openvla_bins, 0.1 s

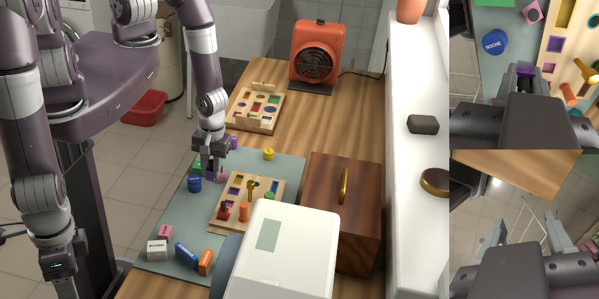R -276 239 782, -1 80 60, 30 57 -76, 60. L -37 60 1206, -2 80 59, 94 22 -26, 24. Base. Camera 1722, 1 -80 -60

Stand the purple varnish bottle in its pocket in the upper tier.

128 128 128 128 128 128 163 142 131 133 128 126 126 0 128 128 128
